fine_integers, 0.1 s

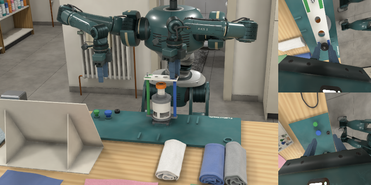R 381 -266 195, 0 0 -100, -100 2 0, 54. L 428 63 243, 0 0 -100, -89 46 0, 25. Base. Camera 2061 303 886, -89 -22 -40, -22 98 -4
38111,-26608,19532,-21919,22453,46,5419,42803,6260,24285,-16288,26857,-49,2462,0,0,0

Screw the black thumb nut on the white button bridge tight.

38103,-26596,19522,-21925,22452,49,5419,42808,6268,24297,-9440,29966,-50,0,-15,10,0
